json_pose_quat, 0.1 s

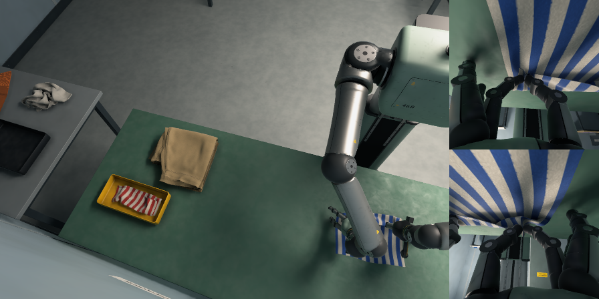R 411 -70 41, -64 4 -76, 6 -99 -10, 0, tips 0 -12 146, 23 77 145, 0 5 148, -23 88 141. L 383 101 20, -38 -1 -93, 4 -100 0, 0, tips 0 10 146, 23 -85 142, 0 -7 147, -23 -78 145. Base. Camera 844 -341 1280, -41 -24 -88, -34 93 -10
{"right": {"position": [0.411, -0.070, 0.041], "rotation": [0.038, -0.938, -0.044, 0.341], "gripper": 0.000, "thumb": [0.000, -0.012, 0.146], "index": [0.023, 0.077, 0.145], "middle": [0.000, 0.005, 0.148], "ring": [-0.023, 0.088, 0.141]}, "left": {"position": [0.383, 0.101, 0.020], "rotation": [0.002, 0.981, 0.018, -0.192], "gripper": 0.000, "thumb": [0.000, 0.010, 0.146], "index": [0.023, -0.085, 0.142], "middle": [0.000, -0.007, 0.147], "ring": [-0.023, -0.078, 0.145]}, "base": [0.000, 0.000, 0.000]}

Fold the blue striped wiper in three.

{"right": {"thumb": [0.000, 0.005, 0.138], "middle": [0.000, -0.019, 0.135], "ring": [-0.023, 0.089, 0.140]}, "left": {"position": [0.383, 0.101, 0.025], "rotation": [0.000, 0.986, 0.022, -0.165], "thumb": [0.000, -0.021, 0.127], "middle": [0.000, 0.034, 0.116], "ring": [-0.023, -0.077, 0.145]}}
